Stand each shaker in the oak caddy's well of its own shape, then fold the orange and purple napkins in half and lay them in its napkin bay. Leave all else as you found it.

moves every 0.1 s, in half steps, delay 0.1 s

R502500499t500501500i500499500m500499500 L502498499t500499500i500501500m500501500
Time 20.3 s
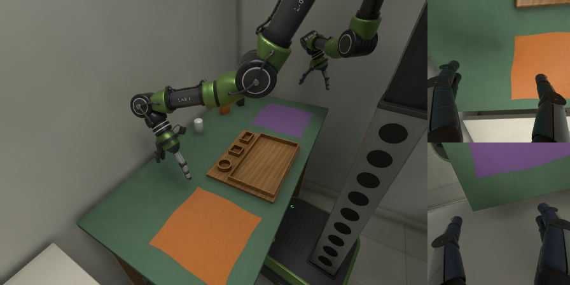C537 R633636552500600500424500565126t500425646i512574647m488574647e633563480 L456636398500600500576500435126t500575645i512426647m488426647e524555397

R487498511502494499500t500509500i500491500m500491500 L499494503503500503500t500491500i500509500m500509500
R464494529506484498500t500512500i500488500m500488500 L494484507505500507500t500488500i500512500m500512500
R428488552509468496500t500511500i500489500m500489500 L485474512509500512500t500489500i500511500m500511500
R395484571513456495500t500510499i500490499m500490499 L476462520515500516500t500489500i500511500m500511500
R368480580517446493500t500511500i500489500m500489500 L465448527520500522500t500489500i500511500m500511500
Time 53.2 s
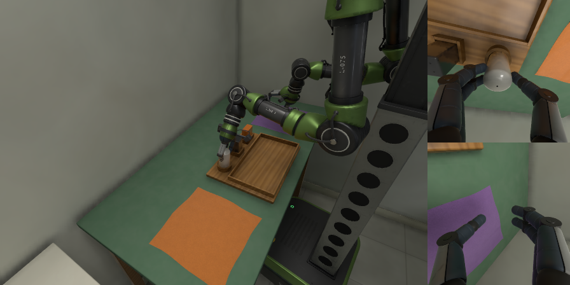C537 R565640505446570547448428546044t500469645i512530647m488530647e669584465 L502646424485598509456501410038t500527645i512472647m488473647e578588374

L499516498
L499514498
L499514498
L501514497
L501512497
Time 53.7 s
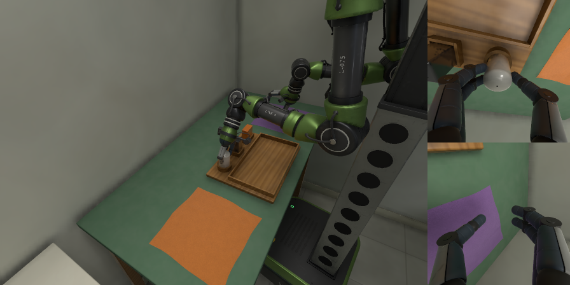C537 R565640505446570547448428546044t500469645i512530647m488530647e669584465 L502650424485598509456501410038t500527645i512472647m488472647e578588374

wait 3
Lt500494499i500507499m500506499
L502500499t500498500i500502500m500502500
Lt500501500i500499500m500499500
L501498497t500502500i500498500m500498500
L501498497t500503500i500497500m500497500
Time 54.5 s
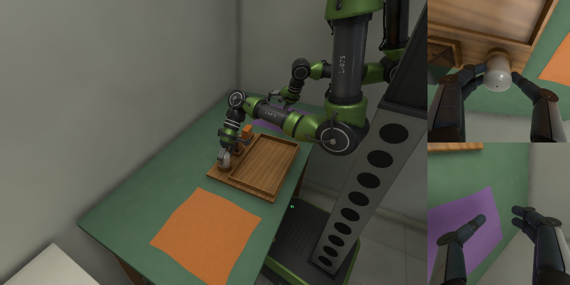C537 R565640505446570547448428546044t500469645i512530647m488530647e669584465 L502651424484598509456501410040t500528645i512471647m488471647e578588374

Lt500505500i500495500m500496500
Lt500507500i500494500m500493500
Lt500506500
Lm500496500
Lm500499500
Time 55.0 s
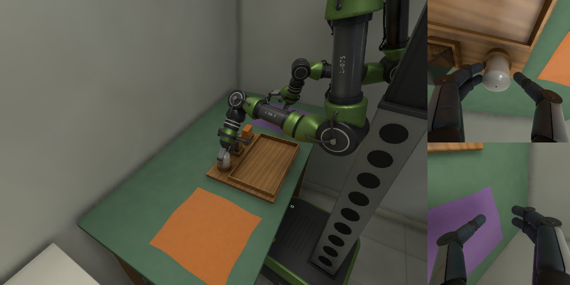C537 R565640505446570547448428546044t500469645i512530647m488530647e669584465 L502651424485598509456501410054t500536645i512465647m488464647e578588374

hold
hold
hold
L501500502
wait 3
L500498500
R502488499e498490501 L500488500e500490500
R502472499e498474501 L500472500e500474500
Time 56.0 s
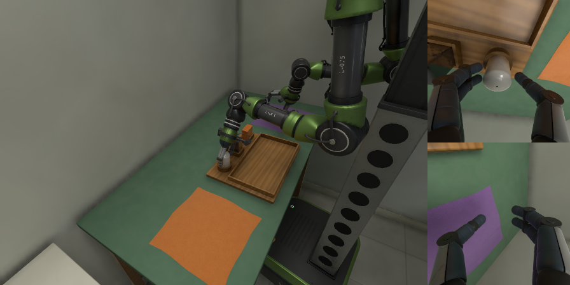C537 R565640505446570547448428546044t500469645i512530647m488530647e669584465 L502651424485598509456501410056t500537645i512464647m488464647e578588374

R500454500e498458501 L502454499e500458500
R500446500e498448501 L502446499e500448500
R500448500e498446501 L502448499e500444500
R502460499e498458501 L502462499e500458500
hold
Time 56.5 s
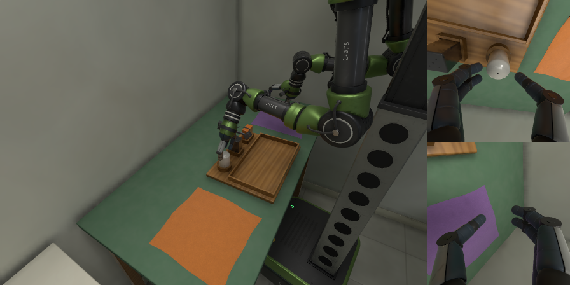C537 R565630505446570547448428546044t500469645i512530647m488530647e669575465 L502642424485598509456501410056t500537645i512464647m488464647e578579374

L500490500
hold
R500498500
hold
hold
R490500495499502498500t500504500i500495500m500495500 L497496508503492497500t500495500i500505500m500505500
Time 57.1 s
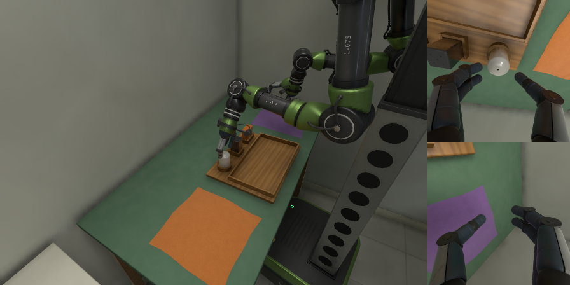C537 R565629505446570547448428546044t500469645i512530647m488530647e669574465 L502640424485598509456501410056t500537645i512464647m488464647e578578374

R477500492499504496500 L490494519507484495500t500488500i500512500m500512500
R458500486496506495500t500504500i500495500m500495500 L480490538513468490500i500512500m500512500
R442502484494510491500t500504500i500495500m500495500 L471486557520454486500t500499500i500502500m500502500
R425502478492512490500t500504500 L464482572528442483500t500495499i500504499m500504499
R412504474489514489500t500501500i500499500m500499500 L459480583534434482500t500499500i500501500m500501500
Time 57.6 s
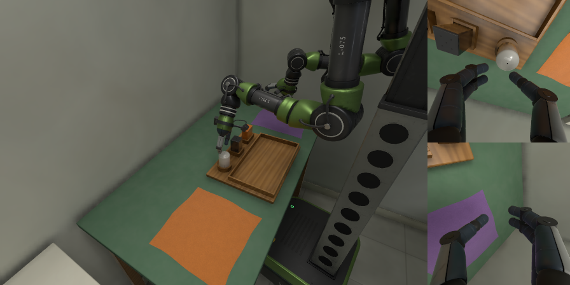C537 R557630503450573548447431550031t500475645i512523647m488523647e660577469 L498639432488598515476512404038t500528645i512473647m488473647e571580381

R400504469487516488500t500504499i500496499m500496499 L458478585536432483500t500495499i500505499m500505499
R394504466487518488500t500501500i500499500m500499500 L459478587538430487500t500493499i500507499m500506499
R392502467487518488500t500504499i500496499m500496499 L459478587539430491500t500500501i500501500m500501500
R397502467487516490500t500500501i500501501m500501501 L461478586541430495500t500497500i500503500m500503500
R407500470487514490500t500501500i500498500m500498500 L463478586540432499500t500502501i500499501m500500501
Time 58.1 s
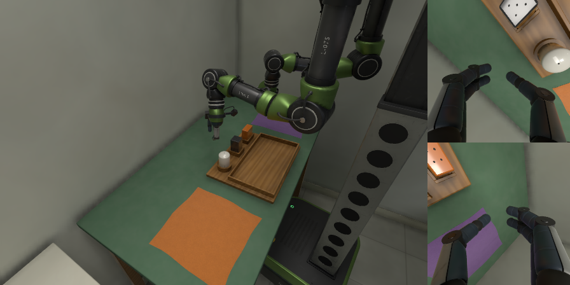C537 R540631497461579547448439560026t500478644i512521646m488520646e641581474 L491635447486594531518533407027t500522645i512479646m488478646e562581390

R419500474488512492500t500499501i500502501m500502501 L466478582537436502500
R434500481491510493500i500501500m500501500 L471480567532448505500
R451500485494508496500 L479486551524460506500
R470500490497506497500 L490490530514476503500
hold
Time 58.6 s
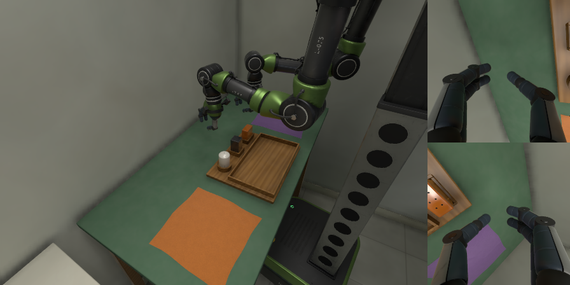C537 R525632493469584544450446568028t500477645i512522647m488522647e620580475 L484632462470585543548552430028t500523645i512478647m488478647e558581394

L500496506
hold
R502498499
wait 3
B499502502
B495509506
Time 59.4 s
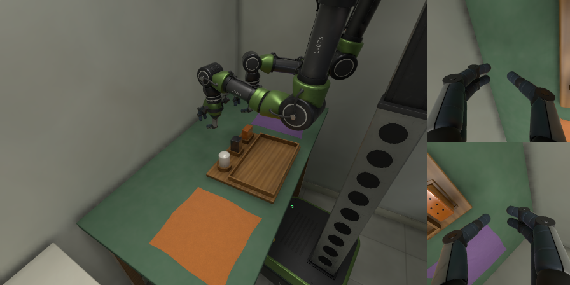C537 R524631493469584544451446568028t500477645i512522647m488522647e619580475 L483631463469585543550553432028t500523645i512478647m488478647e557581394

B490519512
B485530519
B480539526
B475547532
B471553536
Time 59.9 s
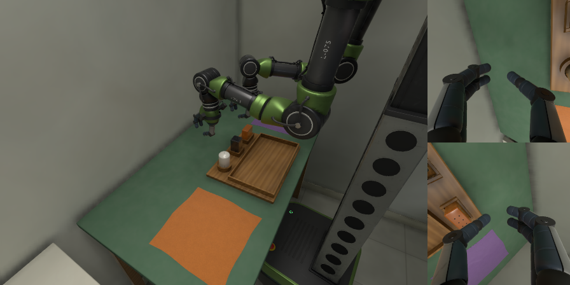C537 R516632472466584542446446565028t500477645i512522647m488522647e611580457 L478631440466585541554553435028t500523645i512478647m488478647e556581372

B469557538
B468559540
B467560541
B467560541
B469558539
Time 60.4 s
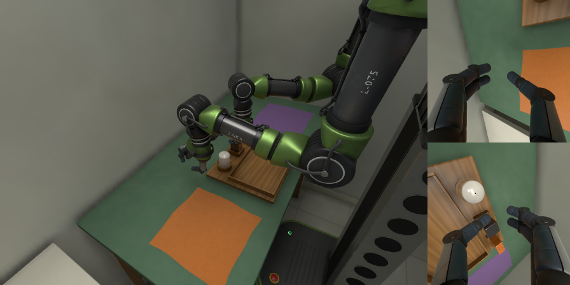C537 R504632424461584537438446557028t500477645i512522647m488522647e599580422 L470631386461585536563553443028t500523645i512478647m488478647e557581330

B471553537
B475547532
B479540527
B484531521
B488521515
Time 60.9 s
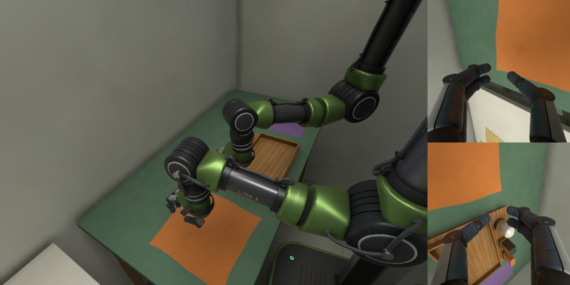C537 R498631382457584532431446549028t500477645i512522647m488522647e594580395 L469631341457584531569554451028t500523645i512478647m488478647e562581299

B494511508
hold
hold
hold
hold
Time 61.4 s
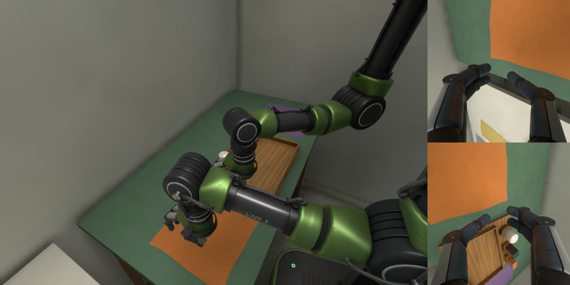C537 R498632377456584531430446548028t500477645i512522647m488522647e593580392 L470631335456585530570553452028t500523645i512478647m488478647e563581295

hold
hold
hold
hold
hold
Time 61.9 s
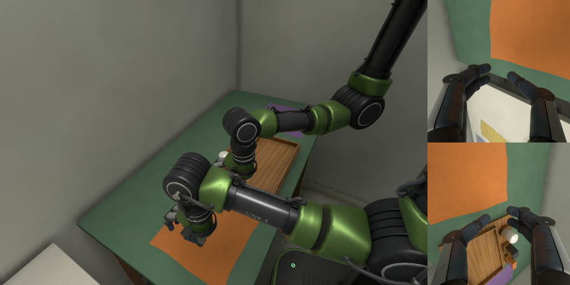C537 R498631376456584531430446547028t500477645i512522647m488522647e593580392 L470631334456585530570553452028t500523645i512478647m488478647e563581295

R502514502496500494500 L502512502496500494500
R502530502492500488500 L502530502492500488500
R500552504485500480500 L500552504487500480500
R498568506481500475500 L500570504481500475500
R496580508479500471500 L498582506479500471500
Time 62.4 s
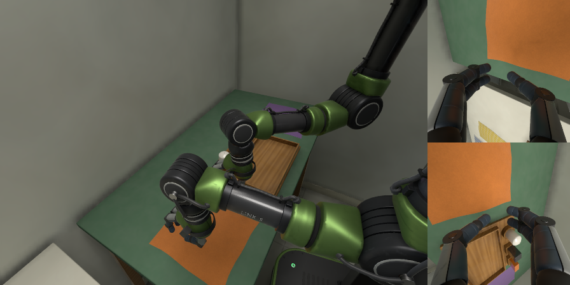C537 R498637376462588527427453550028t500477645i512522647m488522647e590579391 L470636334461588527573547450028t500523645i512478647m488478647e558581297

R498586506477498469500 L498586508477500469500
R498582506477498471500 L498582508479500469500
R500576506479500471500 L500576506479500471500
R500572506479500473500 L500570504481500473500
R500568506481500475500 L500566504483500474500
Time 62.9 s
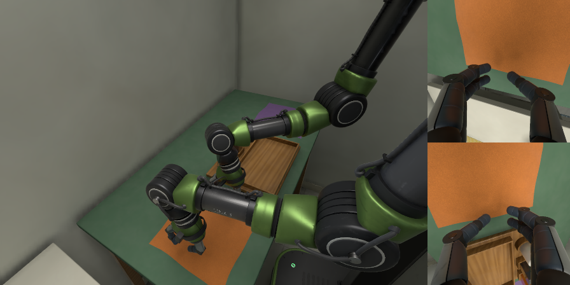C537 R498653377480597514420476554028t500477645i512522647m488522647e577576392 L470653335480597513580524445028t500523645i512478647m488478647e543577304

R500562506483500476500 L500560506485500478500
R500552504485500480500 L500552504485500480500
R502534502490500486500 L502536504
R502518502 L502518502494500492500
L504506500
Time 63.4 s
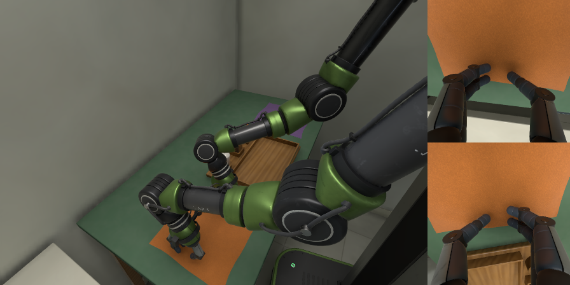C537 R498663378494600504417492556028t500477645i512522647m488522647e565571392 L470663336493600504582508444028t500523645i512478647m488478647e531572310

hold
hold
hold
hold
hold
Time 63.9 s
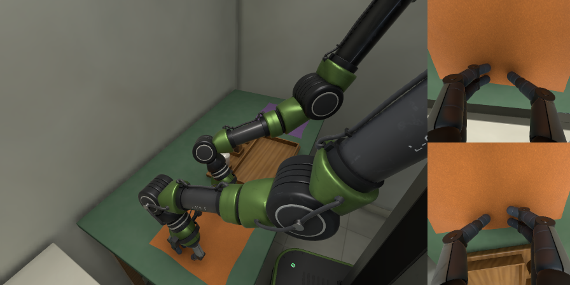C537 R498664378494600504417493556028t500477645i512522647m488522647e565571392 L470664336494600504582507444028t500523645i512478647m488478647e530572310

hold
L502498500
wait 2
R504504500 L502502500
R504508500 L502508500
R504510500 L502510498
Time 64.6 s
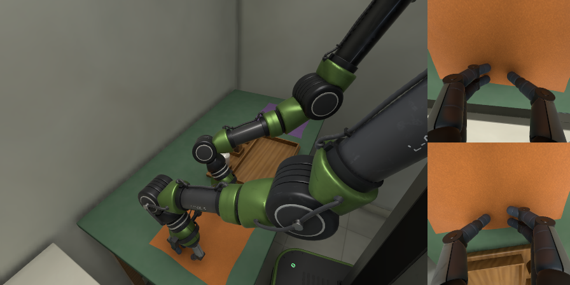C537 R498664378494600504417493556028t500477645i512522647m488522647e565571392 L470664336494600504582507444028t500523645i512478647m488478647e530571310

R504510500 L502510498
R502508500 L502508500
R502506500
hold
hold
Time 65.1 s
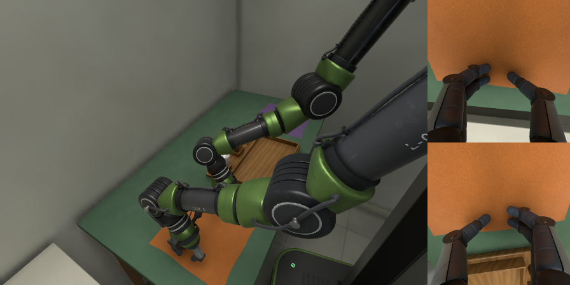C537 R498666378494600504417493556028t500477645i512522647m488522647e564570392 L470666336494600504582507444028t500523645i512478647m488478647e529571311

L502502500
hold
Rt500499501
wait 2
R498502502 L500502502
R496502504t500498500 L496500504
R488500508 L490500508
R482500513 L482500515
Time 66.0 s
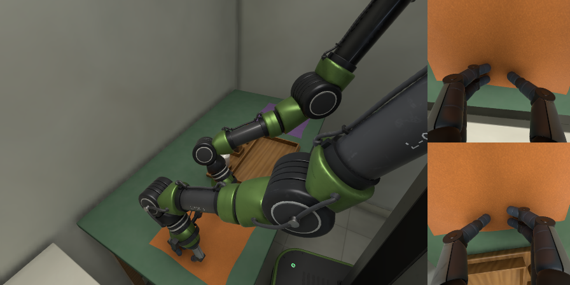C537 R498666378495600503417494556029t500476645i512522647m488522647e563570392 L469666336494600503582507444029t500524645i512478647m488478647e528570311

R476500517 L476502517
R475500519t500502500 L473502521t500497500
R475502521 L473502521t500496500
R475502519t500504500 L473502521t500494500
R482500515 Lt500493500
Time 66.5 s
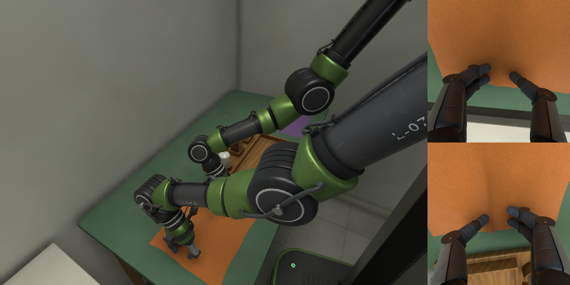C537 R493666381495600503417494556031t500474646i512522647m488522647e556566393 L465666339495600503583506444032t500527646i512478647m488478647e520565315

Rt500505500 Lt500493499
L496502504t500494499
Rt500504500
Lt500495499
Rt500503499
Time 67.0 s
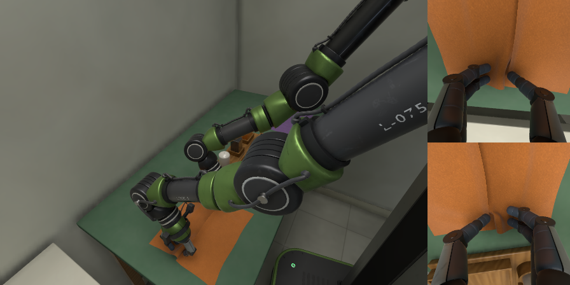C537 R492666382495600503417494556028t500477646i512522647m488522647e555565393 L463666340495600503582506444027t500522646i512478647m488478647e518564316

Lt500497499
Rt500502499
Lt500499499
hold
Rt500499500 Lt500501500
hold
R502500500t500505500i500495500m500495500 Lt500496501i500506500m500506500
Rt500504500 Lt500497501
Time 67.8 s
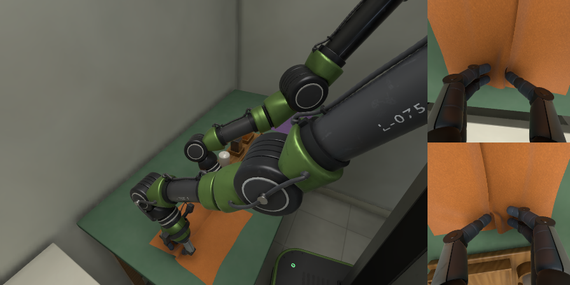C537 R491666382494600504417493556026t500479645i512521647m488521647e555565393 L463666340494600504582507444024t500520645i512479647m488479647e519564316

R504500498500500500500t500504500i500495500m500495500 L506500498500498500500t500496501i500506500m500506500
R504502498t500505500i500495500m500495500 Lt500495500i500506500m500506500
R504502498500500498500i500495500m500495500 L506502498500500498500t500494500i500506500m500506500
Rt500504500i500495500m500495500 Lt500494500i500506500m500506500
Rt500499500i500495500m500495500 Lt500499500i500506500m500506500
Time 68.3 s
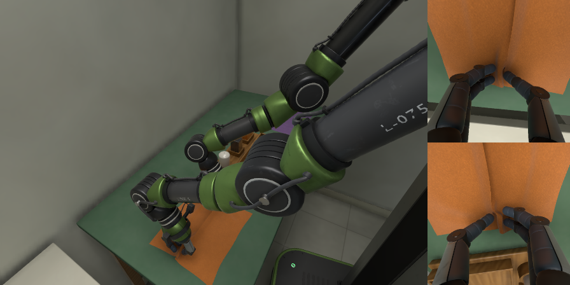C537 R492666382495600504417494556013t500484646i512514647m488514647e554565393 L464666340495600503583506444010t500515646i512488647m488488647e519564316

Rt500499500i500495500m500495500 Li500506499m500506499
Ri500495500m500495500 Lt500501499i500506499m500506499
Ri500495500m500495500 Li500506500m500506500
R502502500i500495500m500494500 Li500505500m500505500
Ri500495500m500494500 Li500505500m500505500
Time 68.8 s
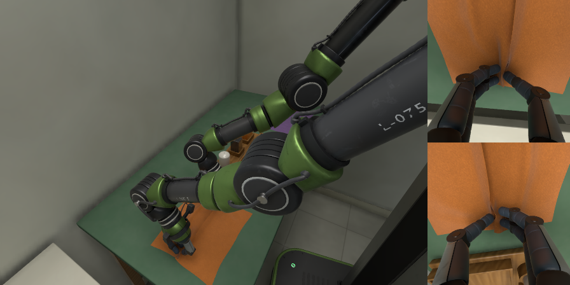C537 R492666382496600504417494556007t500483645i512507647m488507647e554564393 L464666340496600503583505444004t500516645i512496647m488496647e518564316

Ri500494500m500494500 Lt500497499i500502499m500501499
Ri500499499m500498499 Lt500493498i500504498m500503498
Rt500504499i500497498m500496498 Li500504497m500503498
R502498500500500502500t500507498i500496498m500494497 L502496500502500502500i500504498
R502492500502500504500 L502490500502500506500
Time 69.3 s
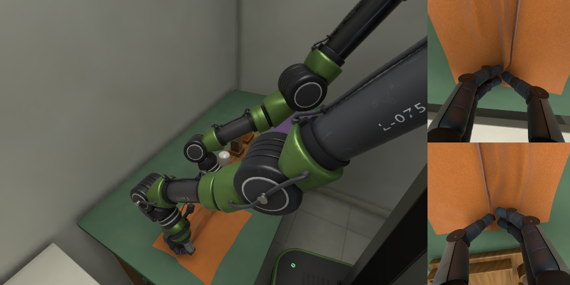C537 R492666382496600504417494556002t500483645i512502646m488503647e554564393 L464666340495600504583506444000t500513644i512498646m488499645e519564316

R502484500504500508500 L504480500504498508500
R504472498506500512500 L506470500506500512500
R506462496510500516500t500503499i500498499 L508460500510500514500t500497499
R506454496513500518500 L508452500513500518500
R506446496515500520500 L508446500515500520500
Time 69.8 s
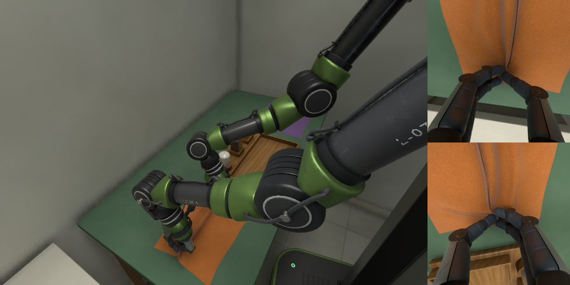C537 R492661382488599508418486555000t500488644i512501646m488500646e564571393 L464661340488599508582514445000t500512644i512499646m488499645e529571311

R504446496513500522500 L506446500515500522500
R504454498511500518500 L506454500511500518500
R502466498508500514500 L504466500508500514500
R502478498 L504478500
L502490500
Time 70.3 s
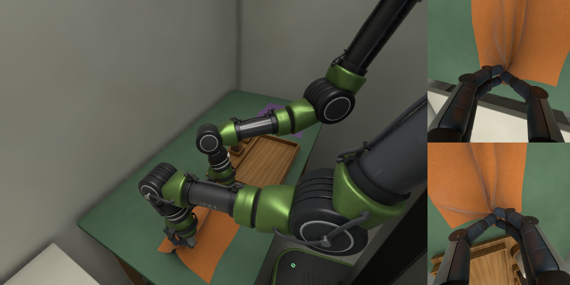C537 R492653381478596515420473554000t500488644i512501646m488500646e574575392 L464653340478596515580527446000t500512644i512499646m488499645e540576306

hold
hold
hold
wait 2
R502486500504500506500 L504486500502500506500
R504472500506500510500 L504470500506500510500
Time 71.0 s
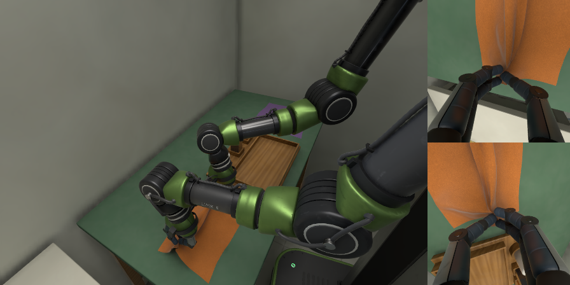C537 R492652381477596515420473554000t500488644i512501646m488500646e575575392 L464652340477596516580528446000t500512644i512499646m488499645e541576305

R504446500513500520500 L506446498513500518500
R508424500517500526500 L506422498517500526500
R512404506521500531500 L512404506519500529500
R519392517521500533500 L521392517521500533500
R531392541521500531500 L533390541521500531500
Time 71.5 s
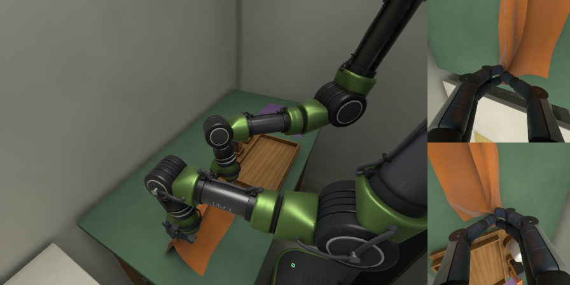C537 R492641381464590524425457550000t500488644i512501646m488500646e586579392 L465640340464590524575543449000t500512644i512499646m488499645e552580300

R544398565519500527500 L546398565519500527500t500497499
R561416592515500522500 L561416590515498522500
R573436614510500516500 L573436612510498516500
R582458632 L584458628
R588474639504500504500 L590474639
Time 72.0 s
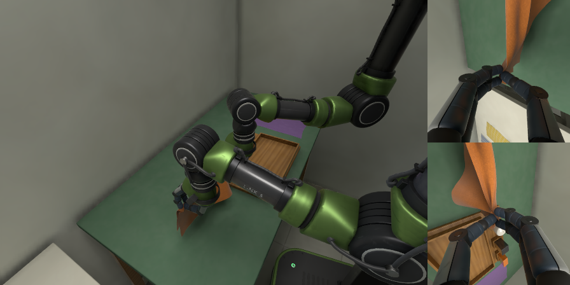C537 R500624394451581532433442545000t500488644i512501646m488500646e600581395 L472624353451581532567558455000t500512644i512499646m488499645e560581298

R590486645 L594486643502498500500
R592494645502498500500 L594494647
R594498645 L596498647
R594498645502498498500 L594500647
R592500643 L594502643500500498500
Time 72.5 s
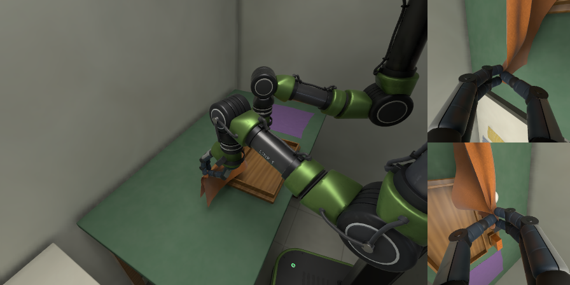C537 R518621424449580532433440544000t500488644i512501646m488500646e618581393 L491621383449580532567560456000t500512644i512499646m488499645e559580306

R590502641500500496500 L592504641500498496500
R586512634500500496500 L588510633
R582520624498500494500 L584518622498498494500
R571536602496500490500 L573532600496500490500
R562548580494500488500 L564546578494500486500
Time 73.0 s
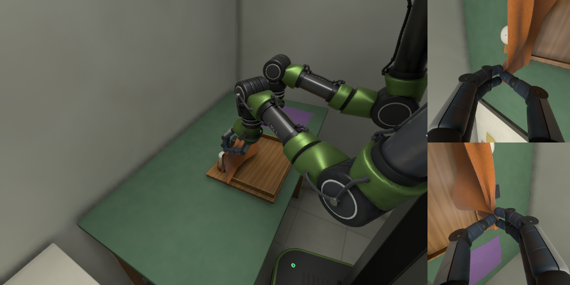C537 R534623450451581531431442544000t500488644i512501646m488500646e617580388 L508623409450581530569558457000t500512644i512499646m488499645e556576322

R556560552492500484500 L558558550494500484500
R553566526492500484500 L555564524492500484500
R552566502492500484500 L554566500492500484500
R556564482492500484500 L556564482492502484500
R557562470492500484500 L557564470492500484500
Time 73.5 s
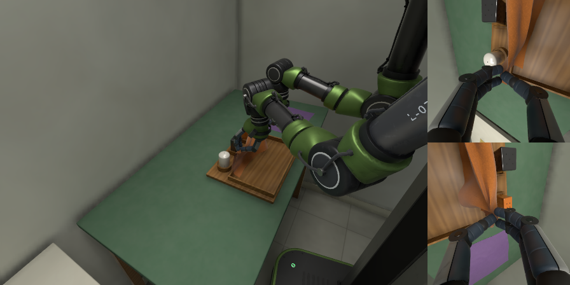C537 R545635458458587526426451547000t500488644i512501646m488500646e614581389 L519635417458587525574549454000t500512644i512499646m488499645e556573329

R559560464492500484500 L557562464492500484500
R559560462491500482500 L559560462491500482500
R559558462491500482500 L559558462491500482500
R559554462492500484500 L559554460489500482500
R557550462490500484500 L557552462490500484500
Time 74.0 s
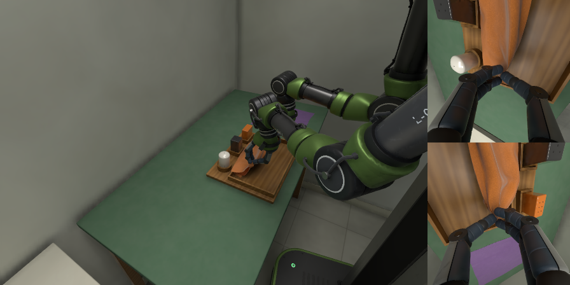C537 R556647452468593520421462549000t500488644i512501646m488500646e617580385 L530647411468593520579538451000t500512644i512499646m488499645e558575326

R553546462490500484500 L553546464490500484500
R549540467490500484500 L549540469492500486500
R543536471492500486500 L543534471492500486500
R537530475492500488500 L537530475494500486500
R529524479494500490500 L529524479494500488500
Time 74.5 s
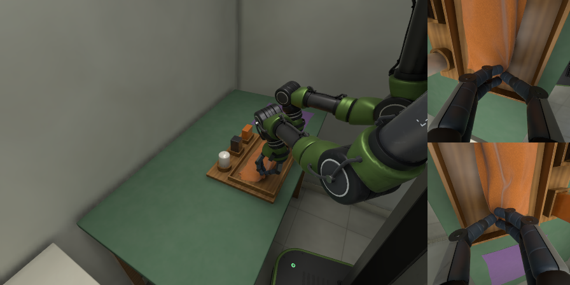C537 R566655446477596514418473551000t500488644i512501646m488500646e619579382 L540655405477596514582527449000t500512644i512499646m488499645e559575325

R522516485496500492500 L522518483
R514510490 L514510490
R508504494
hold
hold
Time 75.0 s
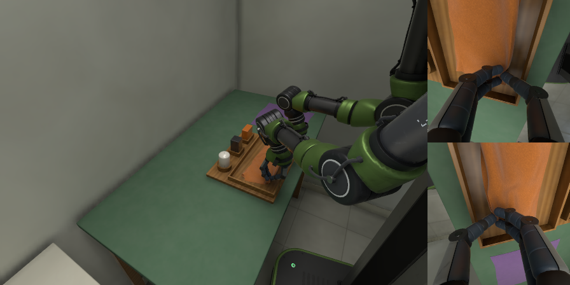C537 R569658444481598512417478552000t500488644i512501646m488500646e619579382 L543658403481597512583522449000t500512644i512499646m488499645e560575325

hold
hold
hold
L502498496
R500498496
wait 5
Rt500501500i500500499m500500499 L500498498t500498499i500500499m500500499
R500496498t500496501i500509501m500510501 L498496498t500504500i500491501m500491501
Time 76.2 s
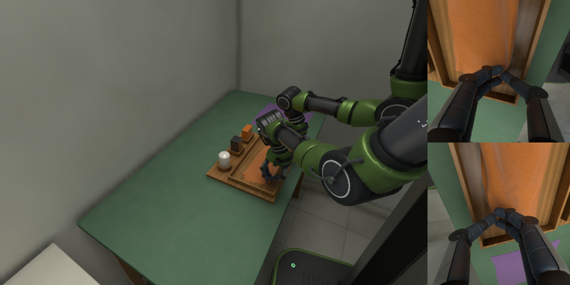C537 R569658443481598512417478552000t500488644i512501645m488500645e619579382 L543658402481598512583522449000t500512644i512499646m488499645e560575325

R498494500t500490501i500519501m500520501 L496494500t500511501i500481501m500481501
R496490502t500488501i500521501m500520501 L494492502t500513501i500479501m500479501
R492488504i500516501m500516501 L494490502t500510501m500484501
R492484504 L492486502
R492472500504500506500t500498500i500504500 L494472500504500506500i500496500
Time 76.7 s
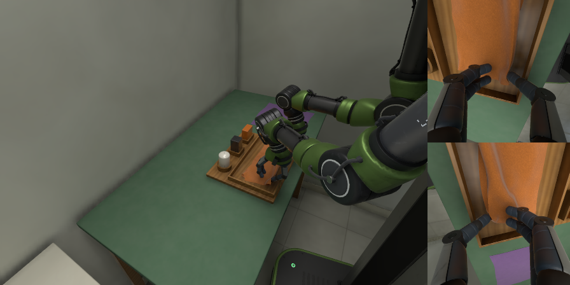C537 R568657444481598512417478552029t500476645i512522647m488522647e619580383 L542657403481598512583522449030t500525645i512478646m488478647e559575325

R490460494506498512500m500502500 L494458494506498512500
R473452479510494516500 L485452474508494516500
R449452463511486518500 L471452451509486518500
R414464441508476514500 L450464423506478514500
R384478425504468510500 L433478402504470508500
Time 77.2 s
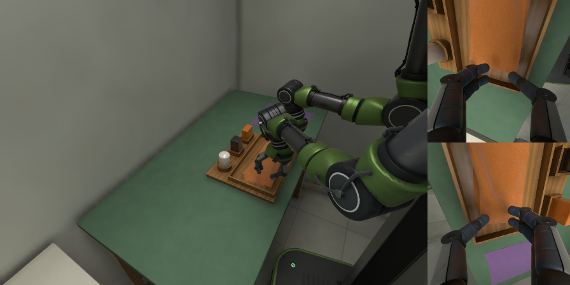C537 R563650442473595515417469547032t500475645i512524647m488524647e622579380 L539650399473595515583531453032t500525645i512476646m488477647e561577319

R361492414502464504500 L421492386502464504500
R351498408500462502500 L414500378502460502500
R351500406498460502500 L414502378500460502500
R359500410498462502500 L421502386500464502500
R388500425498470502500 L437500406500472502500
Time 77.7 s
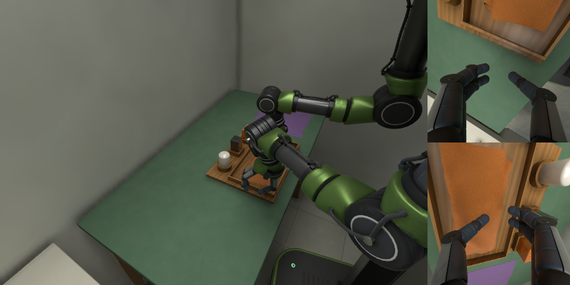C537 R534648424468594509409466524032t500475645i512524647m488524647e616581393 L522648376468594509591533476032t500525645i512476646m488477647e564581300

R420500446498478502500 L456500431500480502500
R455500467 L477498459500488502500
L489498480
L498498492498496502500
R498498498500498500500 L500500498
